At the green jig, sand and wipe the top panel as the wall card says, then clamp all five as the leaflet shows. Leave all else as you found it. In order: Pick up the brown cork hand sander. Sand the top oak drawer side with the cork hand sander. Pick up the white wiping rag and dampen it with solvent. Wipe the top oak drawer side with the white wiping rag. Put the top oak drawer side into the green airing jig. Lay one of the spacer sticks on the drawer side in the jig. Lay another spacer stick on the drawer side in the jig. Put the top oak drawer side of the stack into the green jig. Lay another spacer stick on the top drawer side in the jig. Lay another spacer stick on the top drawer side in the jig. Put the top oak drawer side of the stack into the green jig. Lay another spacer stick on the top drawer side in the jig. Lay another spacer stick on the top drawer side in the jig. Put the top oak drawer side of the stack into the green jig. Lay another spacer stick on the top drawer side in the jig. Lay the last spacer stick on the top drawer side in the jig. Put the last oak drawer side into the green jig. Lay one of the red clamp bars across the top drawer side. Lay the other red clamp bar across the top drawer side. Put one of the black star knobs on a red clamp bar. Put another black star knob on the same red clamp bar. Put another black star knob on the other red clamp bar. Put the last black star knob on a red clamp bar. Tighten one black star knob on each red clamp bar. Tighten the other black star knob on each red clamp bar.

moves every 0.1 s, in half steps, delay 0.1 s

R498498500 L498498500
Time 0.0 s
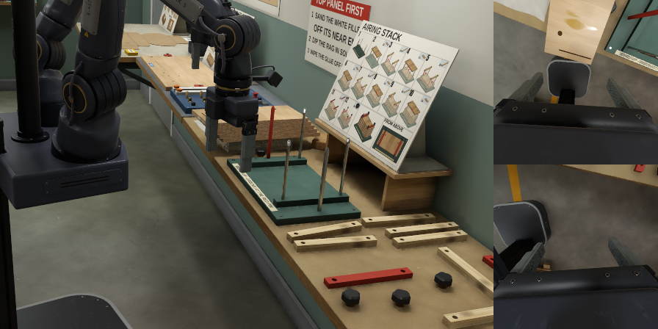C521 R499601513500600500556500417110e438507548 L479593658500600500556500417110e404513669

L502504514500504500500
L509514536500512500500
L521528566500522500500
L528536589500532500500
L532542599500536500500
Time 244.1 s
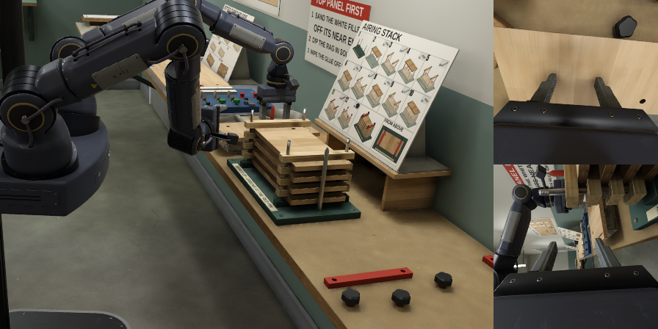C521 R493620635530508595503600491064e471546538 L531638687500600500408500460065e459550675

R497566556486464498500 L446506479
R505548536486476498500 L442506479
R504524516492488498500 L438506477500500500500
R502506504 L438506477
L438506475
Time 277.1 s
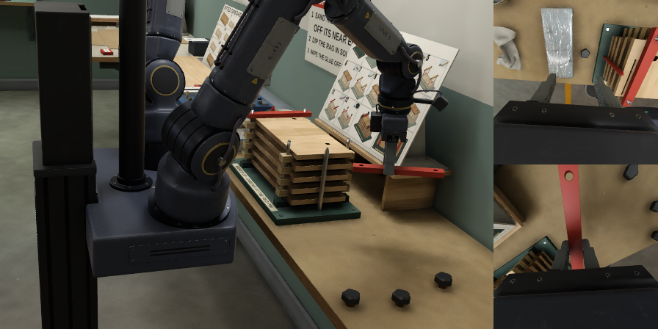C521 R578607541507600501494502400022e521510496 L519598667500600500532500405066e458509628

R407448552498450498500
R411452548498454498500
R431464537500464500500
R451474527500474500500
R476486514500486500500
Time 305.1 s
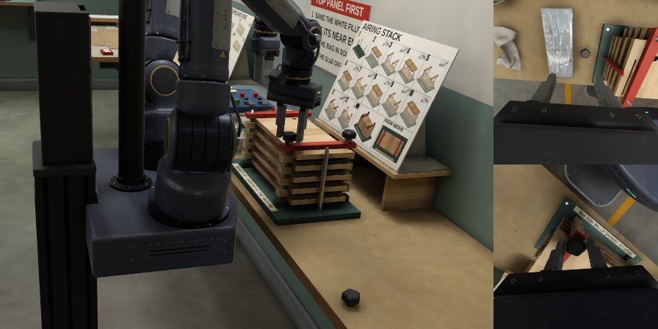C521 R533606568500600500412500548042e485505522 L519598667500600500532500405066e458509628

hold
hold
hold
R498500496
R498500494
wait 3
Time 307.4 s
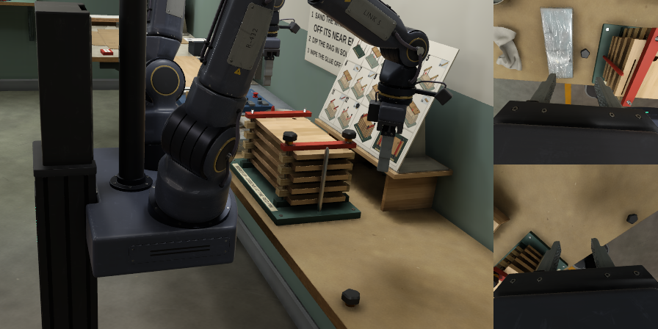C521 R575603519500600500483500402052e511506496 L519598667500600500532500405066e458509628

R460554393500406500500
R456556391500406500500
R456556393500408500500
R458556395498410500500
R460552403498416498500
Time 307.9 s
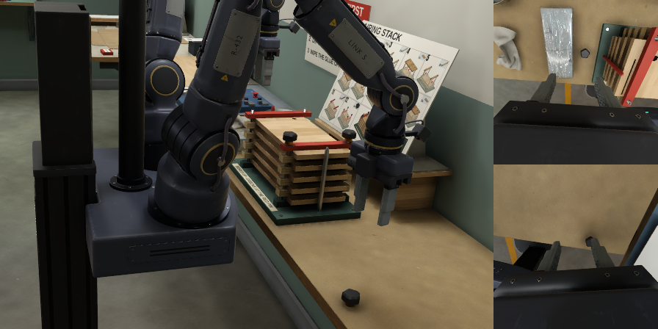C521 R565618491500600501562501422052e507507481 L519598667500600500532500405066e458509628

R470538425500434498500
R477526448500454500500
R489514472498474500500
hold
hold
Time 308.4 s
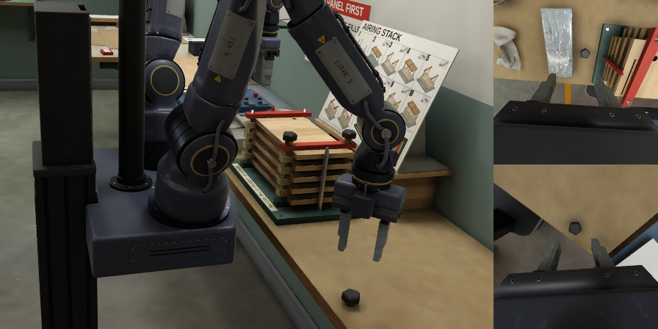C521 R559626476500600500590500456052e508508477 L519598667500600500532500405066e458509628

R498498500
hold
hold
hold
R500498502
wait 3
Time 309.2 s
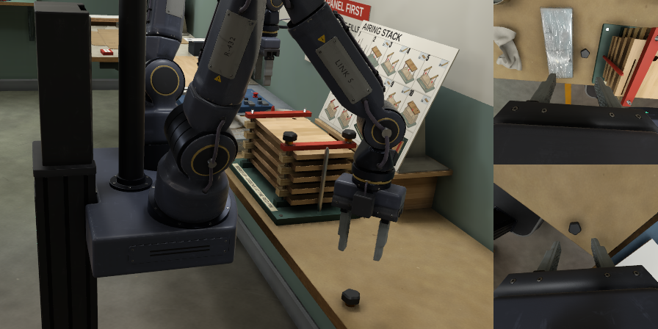C521 R559626476500600500590500456052e508508477 L519598667500600500532500405066e458509628

R496524500500500500494
R496552500
R496572500
R496576500
R496568500
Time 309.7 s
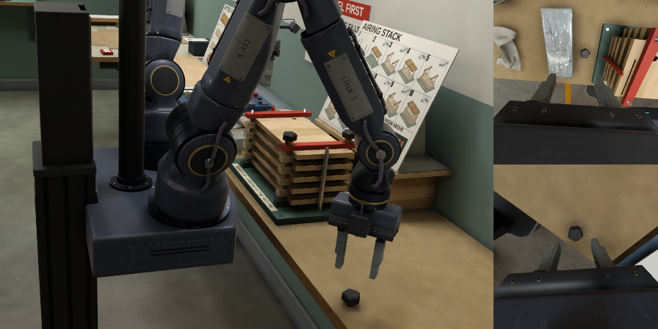C521 R559639477500600500590500456046e521512481 L519598667500600500532500405066e458509628

R496550500
R498532500
R498522500
R500516498
R498512500502500500460
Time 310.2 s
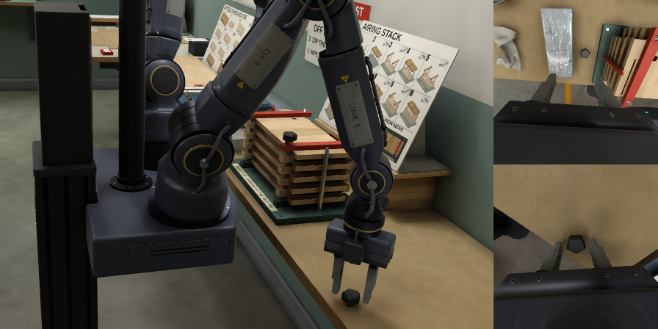C521 R558648477500600500590500456046e531517481 L519598667500600500532500405066e458509628

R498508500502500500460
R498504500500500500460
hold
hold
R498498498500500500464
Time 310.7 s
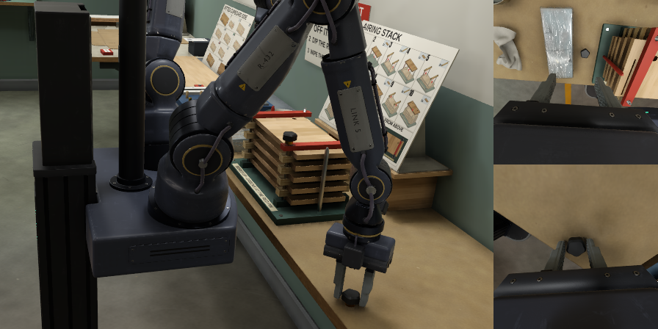C521 R558650477500600500590500456030e532518481 L519598667500600500532500405066e458509628

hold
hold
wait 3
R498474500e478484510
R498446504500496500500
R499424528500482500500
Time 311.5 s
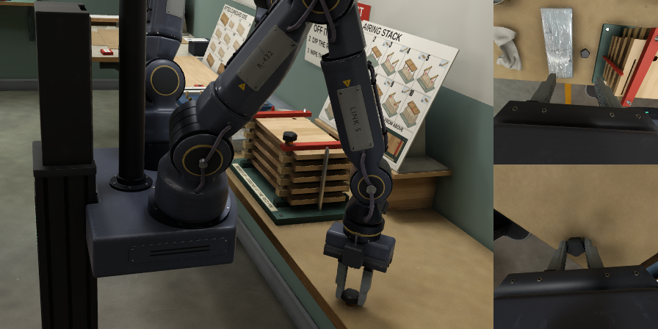C521 R558648476500600500590500456030e530516481 L519598667500600500532500405066e458509628

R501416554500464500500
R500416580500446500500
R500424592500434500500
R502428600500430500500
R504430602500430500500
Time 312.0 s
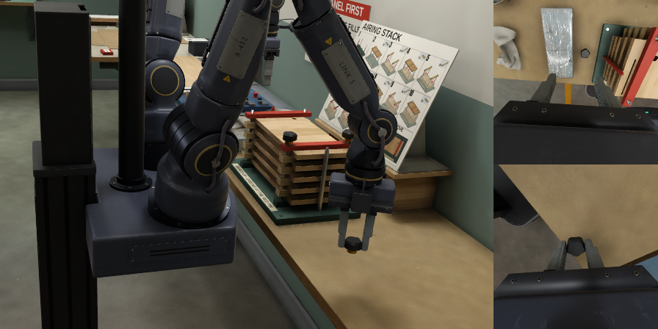C521 R559628492500600500600500491030e511508481 L519598667500600500532500405066e458509628

R502428604500430500500
R502430604502430502500
R500430604502428502500
R498434604502428500500
R492442608500428500500
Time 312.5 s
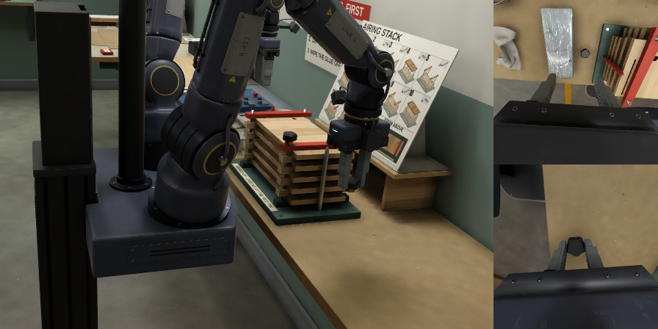C521 R560609519500600500585500552030e507506482 L519598667500600500532500405066e458509628

R486452610500428500500
R478462616502426500500
R470474615502426500500
R462488615502428500500
R456496617502428500500e525506571
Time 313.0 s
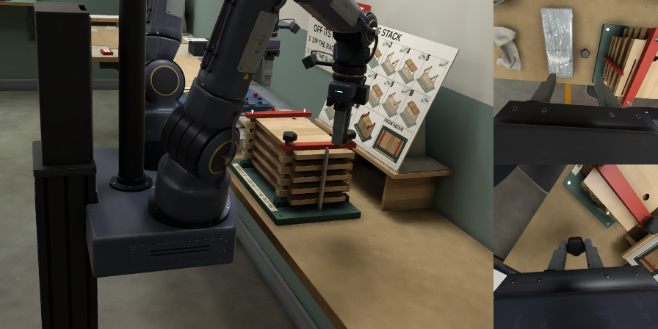C521 R556597548500600500535500594030e512506492 L519598667500600500532500405066e458509628

R454502615500430500500
R452504615500430500500
R454504609502434500500
R456504599502438500500
R466502575502452500500
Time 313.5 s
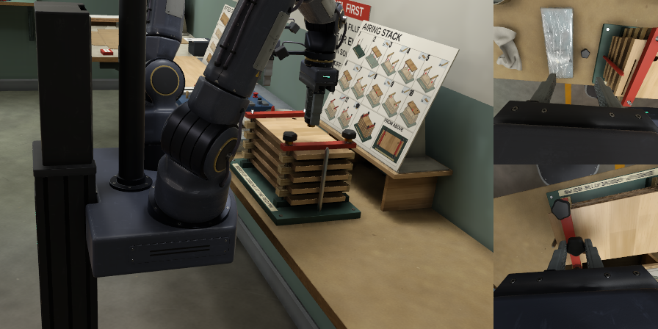C521 R543598581500600499466501594030e519510515 L519598667500600500532500405066e458509628

R477502552502466500500
R487500526502484500500
R494500508502494500500
R500498498
hold
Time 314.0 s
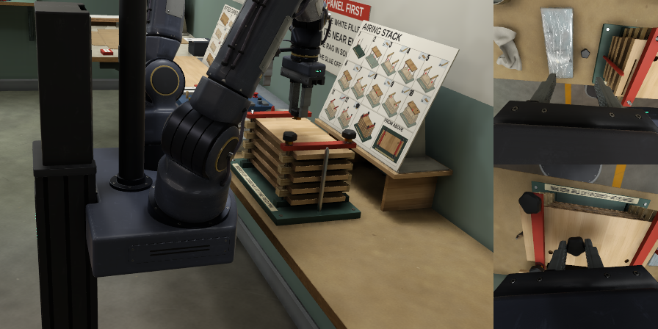C521 R538599591500600500447500585030e521512520 L519598667500600500532500405066e458509628

hold
hold
hold
R500498496
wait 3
B498504500
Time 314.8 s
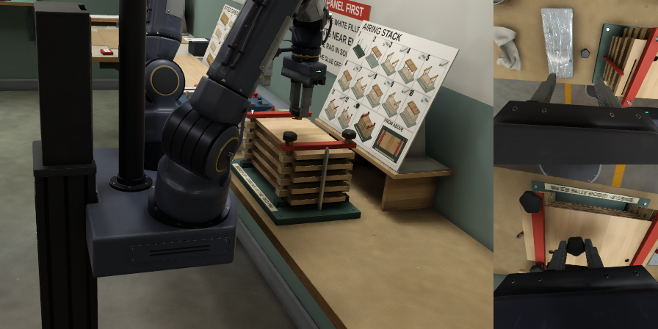C521 R539598591500600500447500585030e521512519 L519598667500600500532500405066e458509628

B493514500
B486528500
B480541500
R492498504 B476548500
B475550500
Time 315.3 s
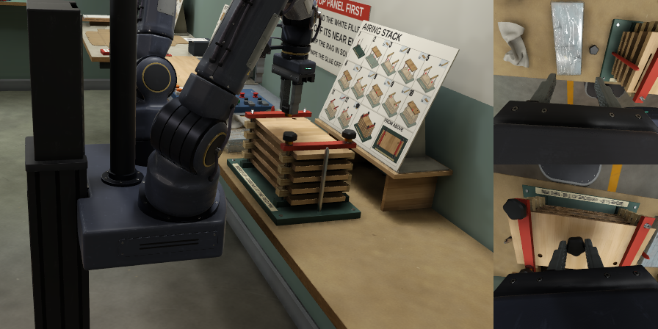C521 R531598598500600501447499585030e513512527 L511598674500600500532500405066e449509636

B478544500
B483534500
B489521500
hold
hold
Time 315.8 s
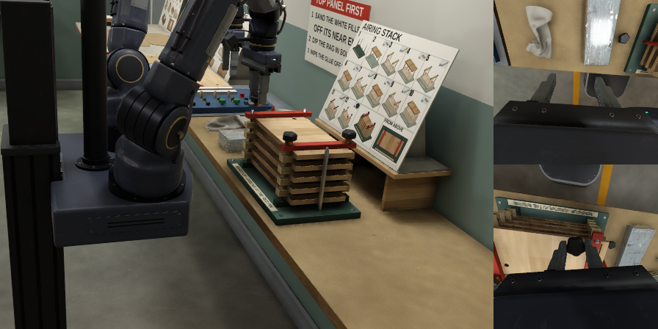C521 R514598615500600500447500585030e497512543 L494598691500600500532500405066e434509652

hold
hold
hold
hold
hold
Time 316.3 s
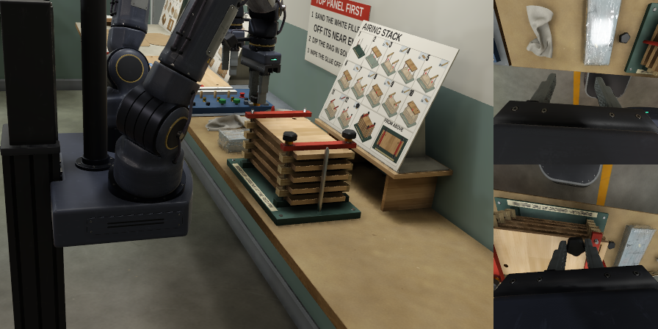C521 R514598615500600500447500585030e497512543 L494598691500600500533500405066e433509652

R493508526
R489518554
R489520560
R491516542
R494514520
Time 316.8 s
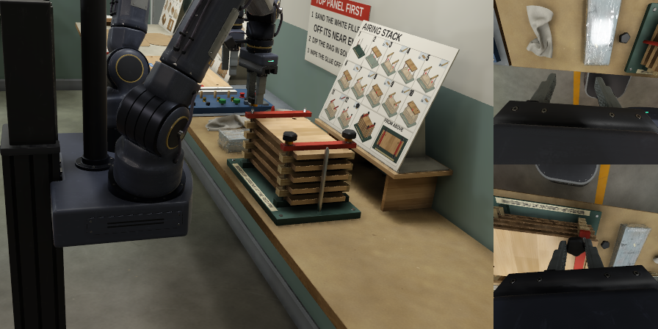C521 R513602625500600500447500585030e498516553 L494598691500600500532500405066e433509652

R498516504
R500518498
R500518498
hold
R498502496
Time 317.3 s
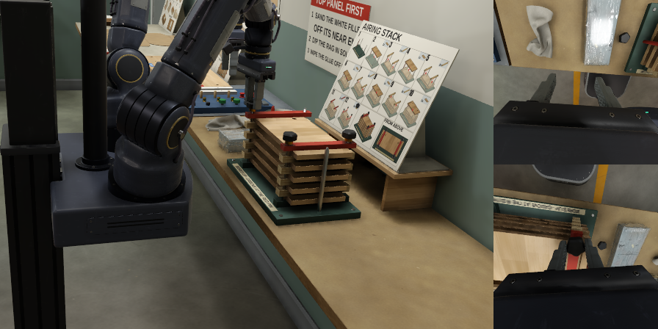C521 R512606626500600500447500585030e499517555 L494598691500600500532500405066e433509652

hold
hold
R498502496500528500500
R498502496500560500500
R498502496500588500500 L498498498
R498502496500606500500
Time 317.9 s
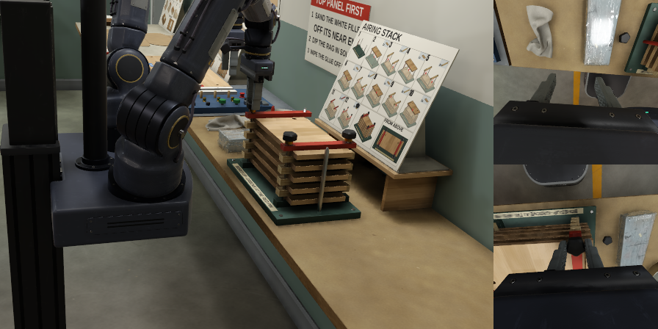C521 R512606626500600500472500596030e497517555 L494598691500600500532500405066e433509652

R498502496500618500500e460492519
R498502496500620500500
R498502496500618500500
R498502496500620500500
R498502496500618500500
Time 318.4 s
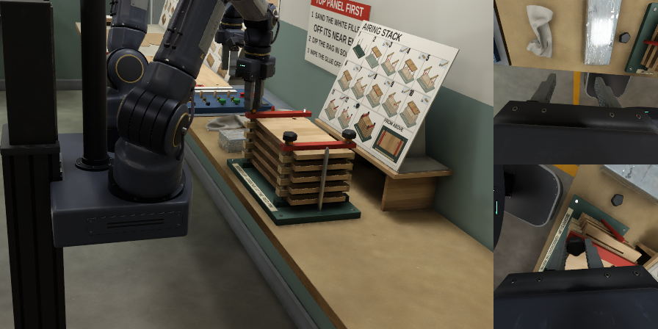C521 R512606626500600500569500573030e488515559 L494598691500600500532500405066e433509652

R498502496500618500500
R498502496500620500500e460500523
R498502496500620500500
R498502496500618500500
R498502496500618500500
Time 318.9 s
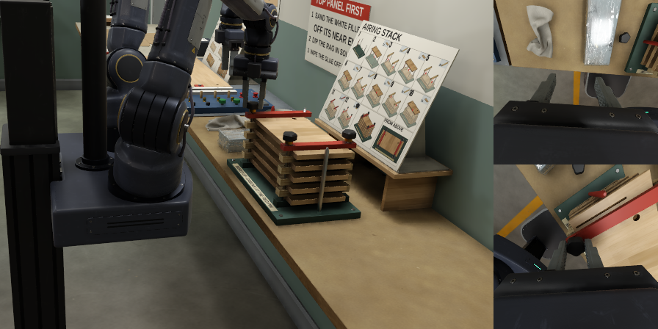C521 R512606626500600500597500476030e479514563 L494598691500600500532500405066e433509652

R498502496500620500500
R498502496502618500500e457508525
R498502496502620500500
R498502496500618500500
R498502496500620500500
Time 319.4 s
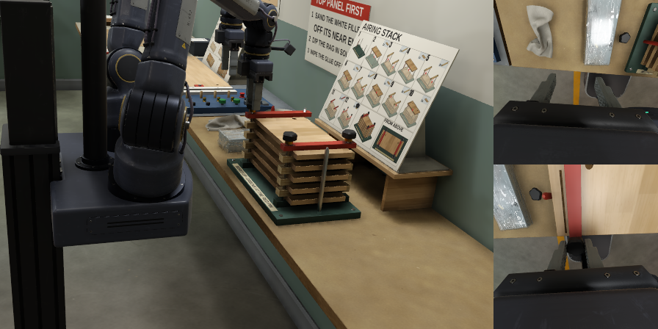C521 R512606626500600500527500404030e469516569 L494598691500600500532500405066e433509652

R498502496500620500500
R498502496502618500500e459520527
R498502496502618500500
R498502496500620500500
R498502496500618500500
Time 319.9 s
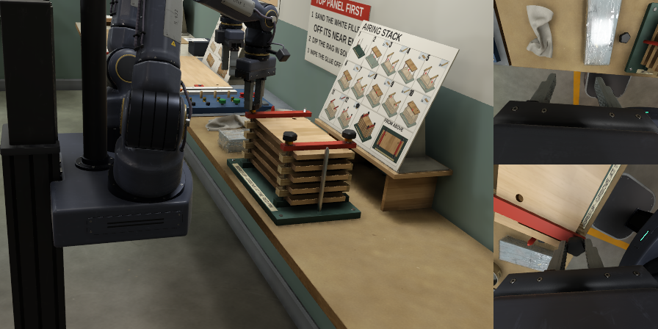C521 R512606626500600500429500430030e459520575 L494598691500600500532500405066e433509652

R498502496500618500500
R498500496500618500500e463532529
R498500496500620500500
R498500496500616500500
R498500496500602500500
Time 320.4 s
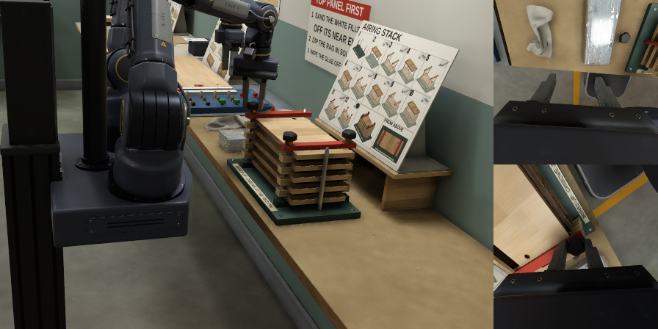C521 R512606626500600500404500527030e451527582 L494598691500600500532500405066e433509652

R498500496500578500512
R498500496500544500500
hold
R498500496500502500500
hold
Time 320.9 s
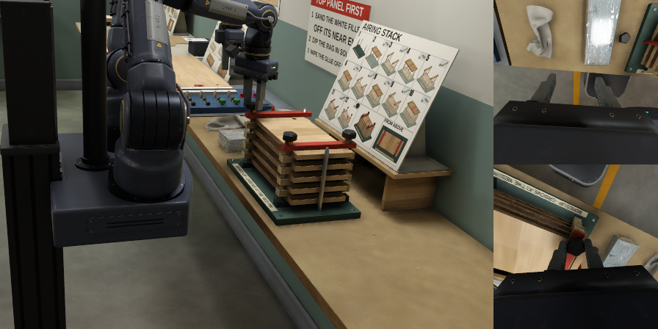C521 R512606626500600500426500568035e448531585 L494598691500600500532500405066e433509652

hold
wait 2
R500474498 L508506486500512500486
R502450492500496500500 L519518474500526500500
R521448462500478500500e508472476 L531530463500542500500
R539464429500454500500 L537536453500552500500
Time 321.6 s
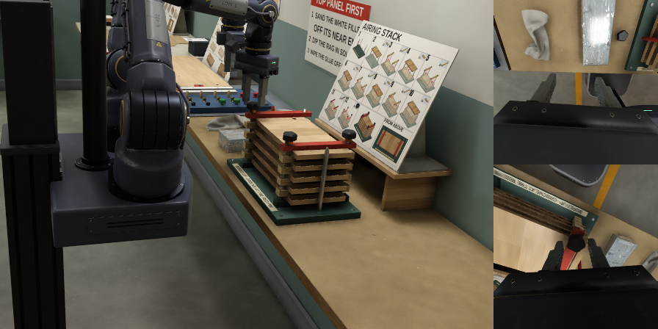C521 R513600625500600500425500566042e448528582 L497601688500600500521500402066e436509653

R556478403500438500500 L543542447500560500500
R560488395500432500500 L545542445500562498500
R562492391500428500500 L547544445500564498500
R562494391500426500500 L545546443500564500500
R562494391500428500500 L545546443500564500500
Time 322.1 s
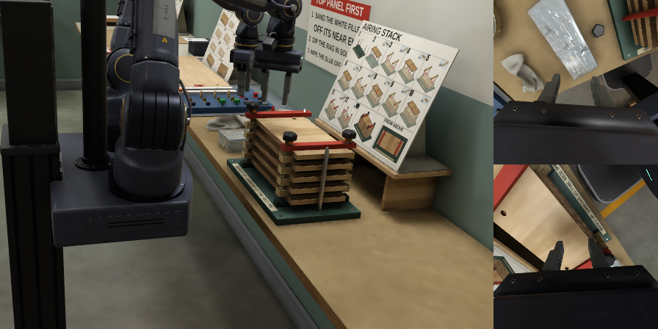C521 R527596603500600501402500520042e458517571 L507611676500600500472500404052e444512655

R560494391500428500500e557468437 L545544445500564500500
R556496389500428500500 L543540449500560498500
R552498385500426498500 L539538453500554498500
R546498383500426498500 L531528463500542498500
R540500381498426498500 L521518474500530500500
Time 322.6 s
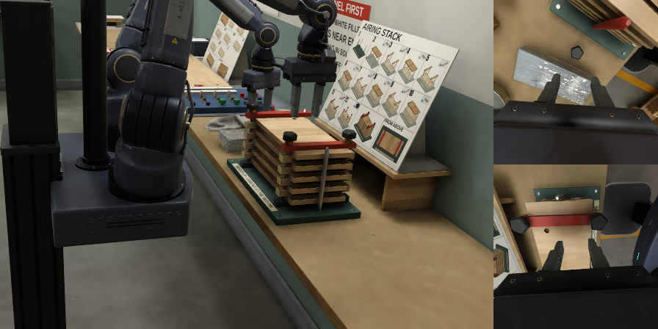C521 R544595572500600501413500450042e475507547 L520624662499600500423499436052e459517657

R530502381498428500500 L508508486
R527504377500426500500 L502502494500504500500
R520506378500428500500
R521506376500426498500e517500428
R518506380498428498500
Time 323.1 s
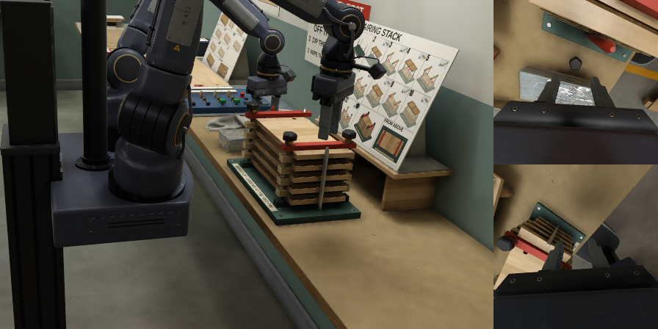C521 R551596540500600501462501407042e482504525 L522626659499600500417499444052e461518657

R516506380498430500500
R516506384500434500500
R514506394500438500500
R512504416498448498500
R507502442498464498500
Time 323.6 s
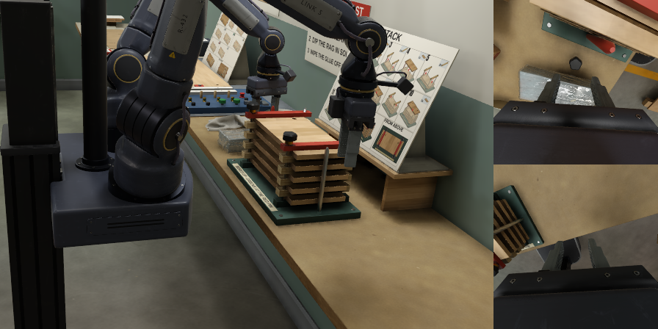C521 R556598513500600501516501401042e485506514 L522626659499600500417499444052e461518657

R503500470500482500500
R500498490500494500500
L498500500
hold
hold
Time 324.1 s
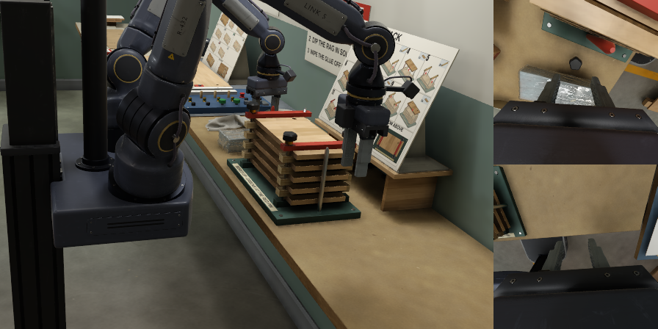C521 R557598505500600501532501405042e486506512 L522626659499600500417499444052e461518657

hold
R496500502
R496500504
hold
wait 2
L498524500500502498494
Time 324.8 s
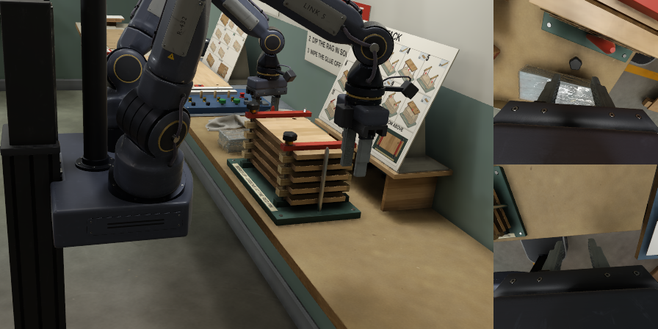C521 R557599506500600500532500405042e486506512 L522626659499600500417499444052e461518657

L498550500
L496572500
L498578502
L498568500
L498550500502500498500
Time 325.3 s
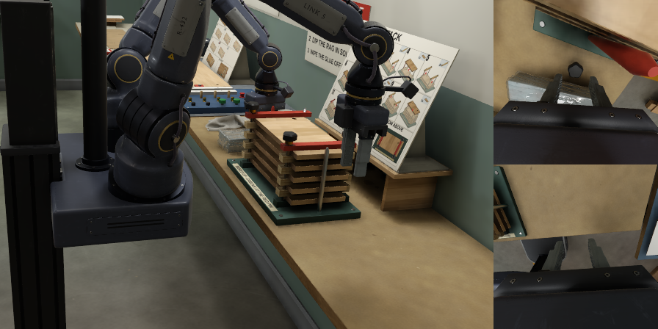C521 R557599506500600500532500405042e486506512 L522639660500600500417500444046e468524660

L498532500
L498520498
L500514500
L498514500500500500460
L498508500500500500460
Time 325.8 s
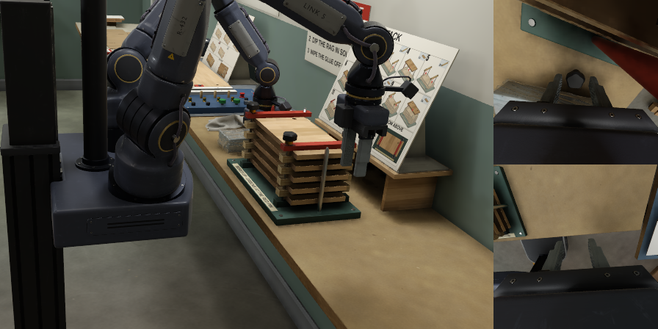C521 R557599506500600500532500405042e486506512 L522648659501600500417501445046e473528660

L498504500500500500460
L498500500500500500462
hold
hold
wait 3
L498472500
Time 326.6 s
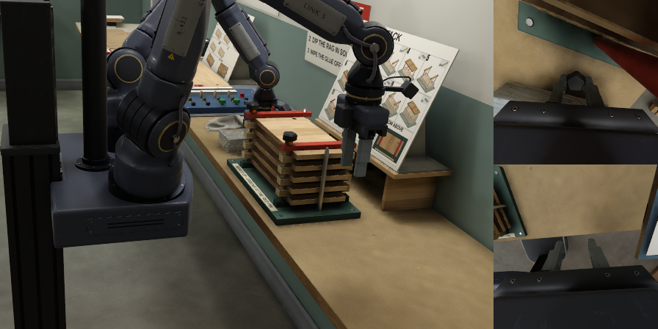C521 R557599506500600500532500405042e486506512 L522649659500600500417500445030e474528661

L500440500
L500404498
L500380498
L498368498
L498368498
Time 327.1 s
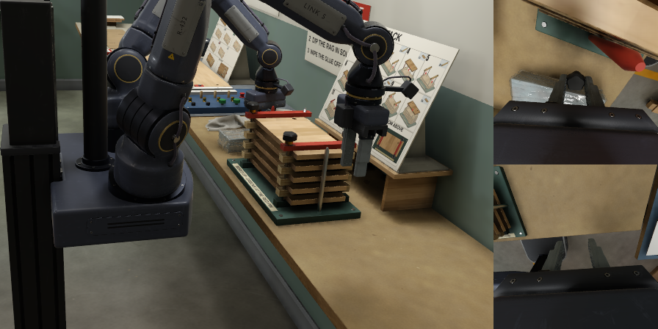C521 R557599506500600500532500405042e486506512 L522632659501600501417501444030e463520658

L500364500500498500500
L500372498500490500500
L504404488500456502500
L510438478498418502500
L517470472498398500500
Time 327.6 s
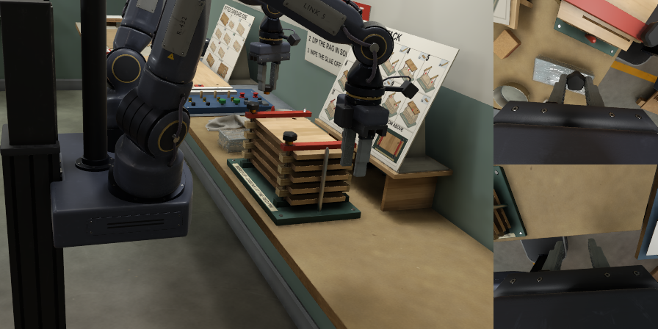C521 R557599506500600500532500405042e486506512 L523600658501600501424501435030e449512653

L517488474500396500500
L515496472500394500500
L515498472500394500500
L515500472500394500500
L515500472500394500500
